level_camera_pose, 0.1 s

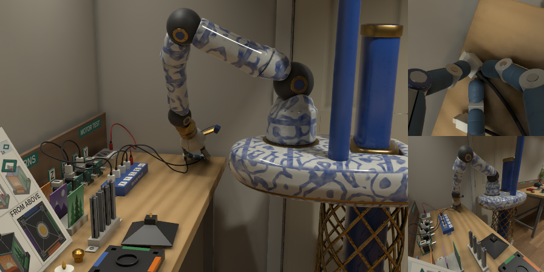R -7 491 1667, 27 71 65, -26 71 -66, 15, tips 0 -15 147, 14 8 146, -13 8 146. Base. Camera 510, 0 25 97, 100 0 0
R498623667527571565474571434015t500500500i500500500m500500500 B500500500

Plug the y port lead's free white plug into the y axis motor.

R498624667527571565474571434015i500501500m499501501
